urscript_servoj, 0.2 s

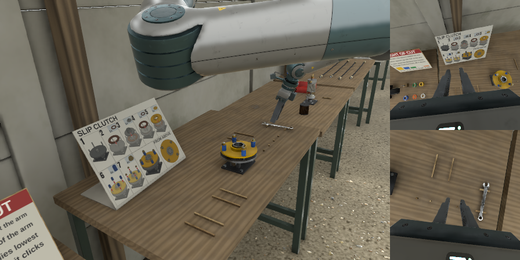R joints 51 63 -77 98 -123 55 37, 605 -433 101, 32 3 -95, 9 -100 0, 33. L joints 82 47 -64 113 -114 97 60, 674 263 467, 48 1 -88, 2 -100 0, 28. Torso joints 930. Base. Camera 97 856 628, 57 -73 -39, -80 -60 -5
servoj([0.8877, 1.0952, -1.3443, 1.7176, -2.1534, 0.9634, 0.6535]) # right
rq_move(190) # right
servoj([1.4320, 0.8188, -1.1187, 1.9695, -1.9865, 1.7004, 1.0438]) # left
rq_move(200) # left
set_torso([0.930])
set_base([0.000, 0.000, 0.0000])

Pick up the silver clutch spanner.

servoj([0.8362, 1.1506, -1.3282, 1.6035, -2.1082, 0.7996, 0.5325]) # right
set_base([0.000, 0.000, -0.0001])
